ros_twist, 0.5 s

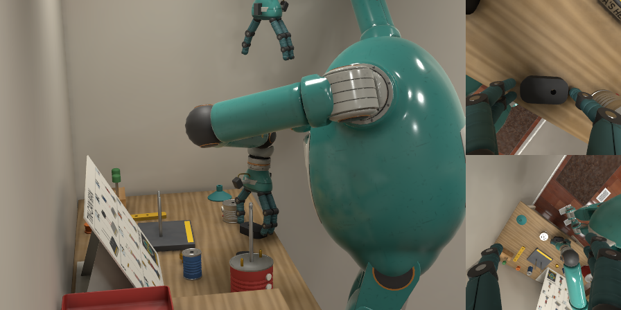R 312 -256 444, 1 0 -100, -91 42 -1, 126, tips 0 -75 146, 12 74 147, -12 74 147. L 298 -43 29, 7 10 -99, 83 -56 0, 85, tips 0 51 146, 12 -51 147, -12 -51 147. Base. Camera -171 1780 745, 26 -93 -27, -96 -27 -2

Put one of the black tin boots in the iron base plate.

right_twist: {linear: {x: 0.000, y: 0.000, z: 0.000}, angular: {x: 0.00, y: 0.00, z: 0.00}}
right_gripper: {position: 0.126}
right_thumb: {thumb_x: 0.000, thumb_y: 0.000, thumb_z: 0.000}
right_index: {index_x: 0.000, index_y: 0.000, index_z: 0.000}
right_middle: {middle_x: 0.000, middle_y: 0.000, middle_z: 0.000}
left_twist: {linear: {x: 0.001, y: -0.001, z: -0.009}, angular: {x: 0.00, y: 0.00, z: 0.00}}
left_gripper: {position: 0.057}
left_thumb: {thumb_x: 0.000, thumb_y: -0.031, thumb_z: -0.004}
left_index: {index_x: 0.000, index_y: 0.026, index_z: -0.003}
left_middle: {middle_x: 0.000, middle_y: 0.029, middle_z: -0.003}
cmd_vel: {linear: {x: 0.000, y: 0.000}, angular: {z: 0.000}}
